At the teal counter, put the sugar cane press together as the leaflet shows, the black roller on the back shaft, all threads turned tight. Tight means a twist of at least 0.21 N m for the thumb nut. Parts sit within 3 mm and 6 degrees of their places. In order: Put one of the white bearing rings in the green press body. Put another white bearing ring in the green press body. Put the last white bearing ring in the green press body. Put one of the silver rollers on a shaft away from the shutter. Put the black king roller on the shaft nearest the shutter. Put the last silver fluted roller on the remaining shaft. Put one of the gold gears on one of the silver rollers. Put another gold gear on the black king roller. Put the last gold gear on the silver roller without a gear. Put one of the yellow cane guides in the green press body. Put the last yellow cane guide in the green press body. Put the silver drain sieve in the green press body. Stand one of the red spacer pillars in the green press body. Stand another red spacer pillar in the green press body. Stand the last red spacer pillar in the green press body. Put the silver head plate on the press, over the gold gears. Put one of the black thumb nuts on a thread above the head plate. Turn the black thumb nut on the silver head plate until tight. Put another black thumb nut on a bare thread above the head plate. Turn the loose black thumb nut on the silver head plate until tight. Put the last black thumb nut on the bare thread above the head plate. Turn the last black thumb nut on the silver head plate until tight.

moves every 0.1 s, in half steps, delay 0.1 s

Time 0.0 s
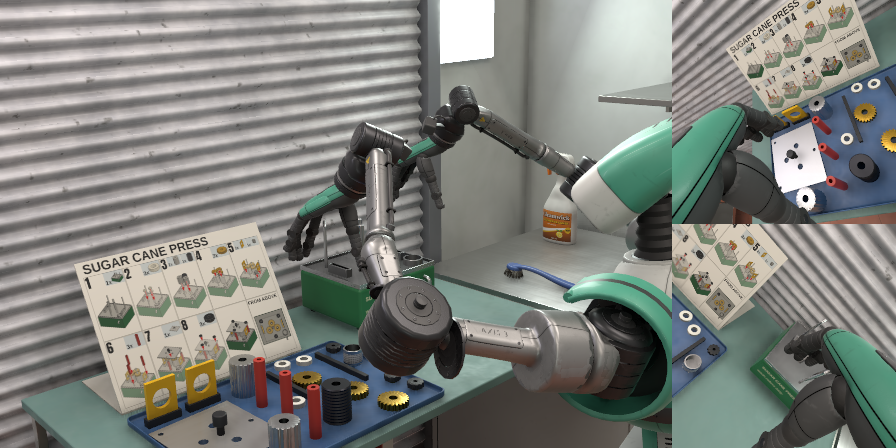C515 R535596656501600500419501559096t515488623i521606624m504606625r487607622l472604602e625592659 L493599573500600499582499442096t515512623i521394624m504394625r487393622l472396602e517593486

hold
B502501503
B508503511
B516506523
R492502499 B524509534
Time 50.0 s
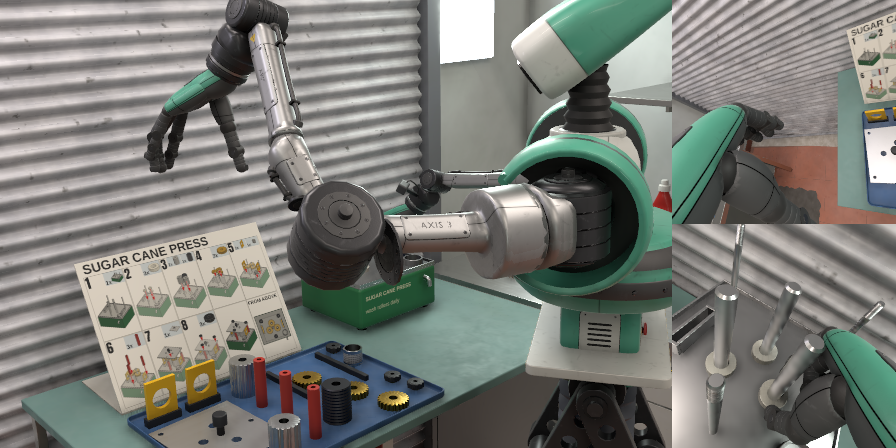C515 R524644730480596481427499568021t515523624i515573625m506545564r490542557l478541551e609587663 L450550533501600499595499468096t515512623i521394624m504394625r487393622l472396602e497559467

R502392500t500497501m500500506r500498506l500498505
R500388500t500498501m500500506r499500504l500499503
R500402498m500500506r500500503l500499503
R500428500t500499500r500500502l501499503
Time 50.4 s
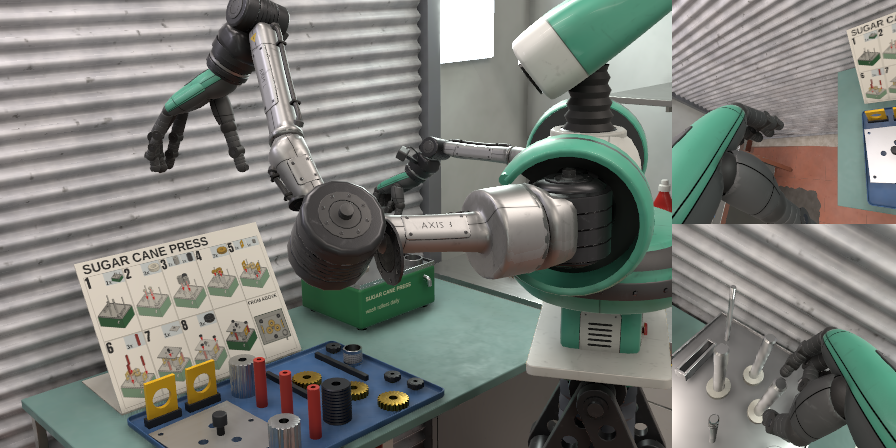C515 R524623730480596481427498568025t515519624i515574625m506544571r490541562l478540555e612578665 L450550533501600499595499468096t515512623i521394624m504394625r487393622l472396602e497559467

R500458500r500500502
R500480500r500500502l501499503
Rm500500501r500500502
hold
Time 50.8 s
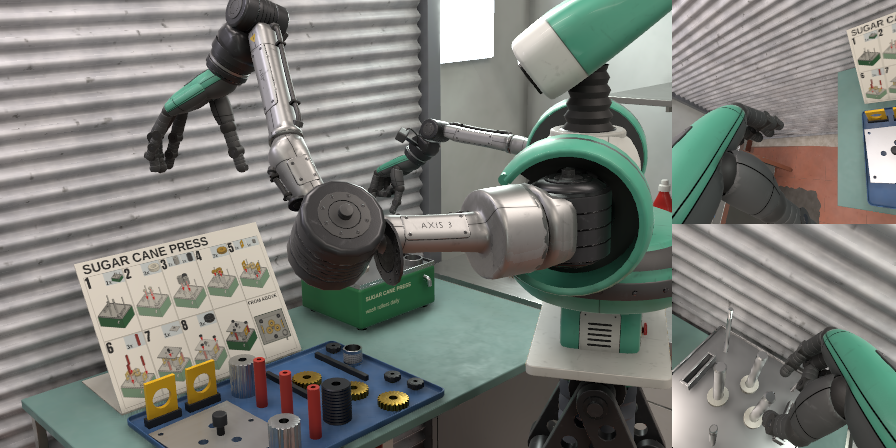C515 R524617730480596481427499568025t515519624i515575625m506544574r490541565l479538559e612576666 L450550533501600499595499468096t515512623i521394624m504394625r487393622l472396602e497559467

R500500500r500500502l500501501
hold
Rt500497501i501505501m499500504
Rt500487502i501514502m499504521
Rt500477501i503523501m498526543
Rt500474498i506522499m500551545
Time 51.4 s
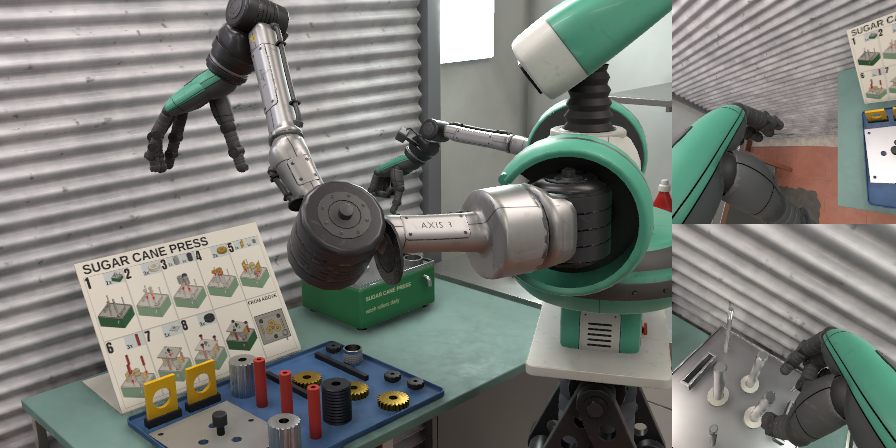C515 R524617730480596481427499568038t515511626i516584627m506544587r490541566l479539559e612576666 L450550533501600499595499468096t515512623i521394624m504394625r487393622l472396602e497559467

Rt500481497i506517497m500553529
Ri506509498m502539509
Rm501519500
Rm501508499
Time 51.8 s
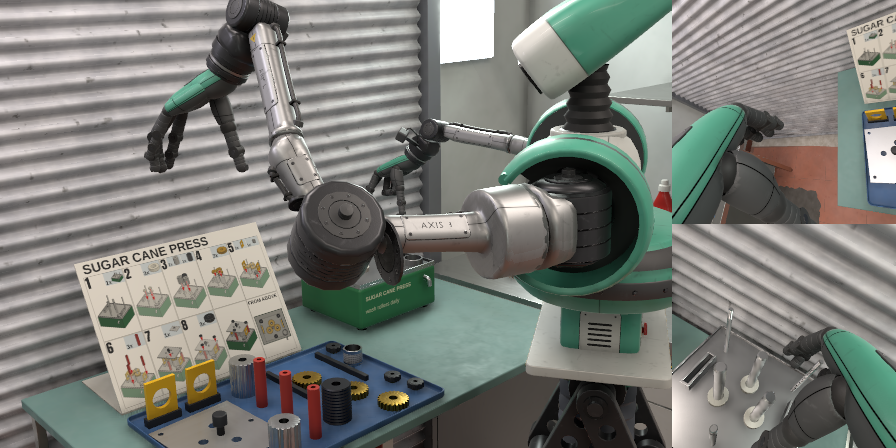C515 R524617730480596481427499568096t515488623i523605625m506601626r490541566l479539559e612576666 L450550533501600499595499468096t515512623i521394624m504394625r487393622l472396602e497559467

hold
hold
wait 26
R494488487500498500500
R487480470500494500500t500501500i500499500m500499500
